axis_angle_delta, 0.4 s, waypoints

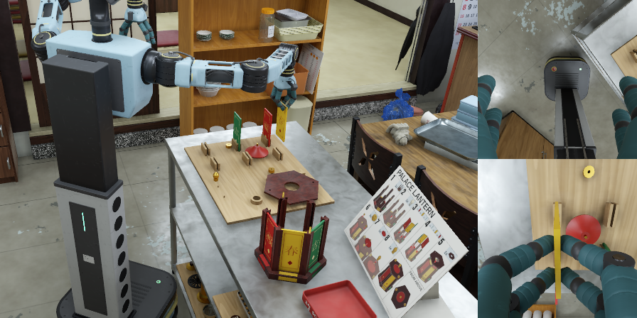R 471 -535 259, 1 0 -100, -66 75 -1, 0, tips 19 -8 130, 19 8 130, -19 8 130, -19 -7 130. L 441 92 442, 0 0 -100, 0 -100 0, 112, tips 19 66 131, 19 -66 131, -19 -66 131, -19 66 131. Base. Camera -1367 -952 1126, 82 26 -52, 33 -94 5

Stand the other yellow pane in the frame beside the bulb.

right position: -6.8 -2.5 10.0; rotation: 0.01 0.11 0.99 8.0; gripper: 0.0; thumb: 0.0 1.3 -0.7; index: 0.0 -2.1 -1.2; middle: 0.0 -2.2 -1.2; ring: 0.0 2.1 -1.2
left position: 0.0 0.0 0.0; rotation: -0.53 -0.85 0.06 0.1
base: 0.0 0.0 0.0
